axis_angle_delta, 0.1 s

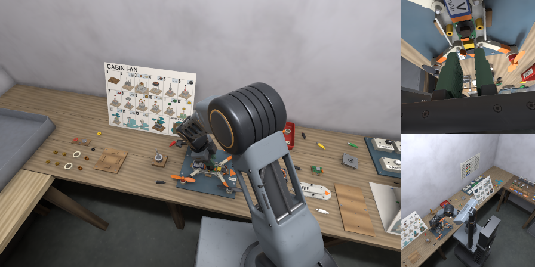R 403 194 81, -2 -40 -92, 100 -7 1, 19. Base. Head 8 52. Camera 14 177 748, 61 9 -79, 14 -99 0

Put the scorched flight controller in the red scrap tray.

position: -0.1 -0.5 -0.5; rotation: 0.85 -0.29 0.44 0.2
base: 0.0 0.0 0.0
